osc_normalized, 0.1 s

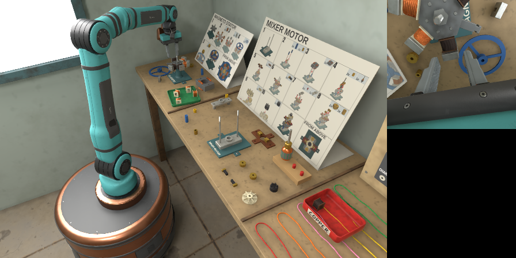R 330 578 123, 1 -1 -100, -89 -45 0, 40. Camera 545 -952 802, -7 78 -63, 100 3 -7

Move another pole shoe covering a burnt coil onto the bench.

[-0.002, 0.003, -0.014, 0.000, 0.000, 0.000, 0.27]
